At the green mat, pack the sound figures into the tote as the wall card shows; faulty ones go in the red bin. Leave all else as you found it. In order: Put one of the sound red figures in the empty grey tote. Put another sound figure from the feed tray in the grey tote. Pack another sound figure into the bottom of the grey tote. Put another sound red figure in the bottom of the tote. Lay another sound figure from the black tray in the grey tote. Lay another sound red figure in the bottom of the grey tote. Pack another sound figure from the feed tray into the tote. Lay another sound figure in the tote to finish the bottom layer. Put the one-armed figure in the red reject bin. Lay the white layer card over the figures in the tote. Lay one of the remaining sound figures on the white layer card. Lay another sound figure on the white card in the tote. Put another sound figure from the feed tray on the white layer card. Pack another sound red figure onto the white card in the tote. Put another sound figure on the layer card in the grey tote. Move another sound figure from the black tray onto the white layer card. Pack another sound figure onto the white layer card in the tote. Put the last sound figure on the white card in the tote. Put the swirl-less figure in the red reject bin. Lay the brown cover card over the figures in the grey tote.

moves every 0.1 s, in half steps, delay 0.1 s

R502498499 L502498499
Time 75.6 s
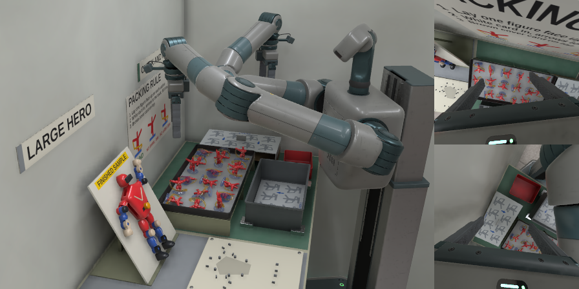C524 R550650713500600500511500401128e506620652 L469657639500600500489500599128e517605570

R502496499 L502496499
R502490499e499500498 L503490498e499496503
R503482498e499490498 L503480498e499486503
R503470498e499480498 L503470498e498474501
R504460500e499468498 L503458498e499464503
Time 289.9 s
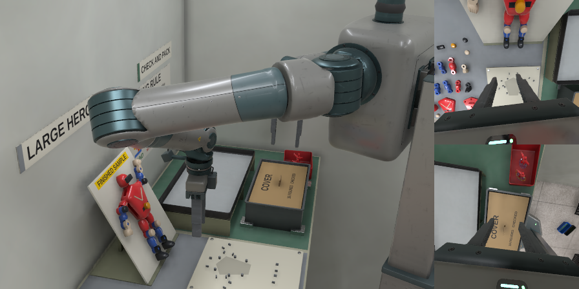C524 R562673647500600500597500476070e632606695 L491687538500600500512500599054e456581471

hold
hold
hold
hold
hold
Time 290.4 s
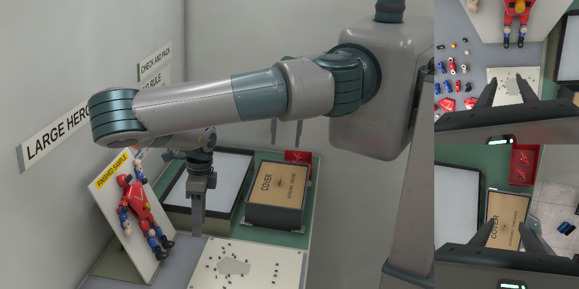C524 R562673647500600500597500476070e632606695 L491687538500600500512500599054e456581471

done
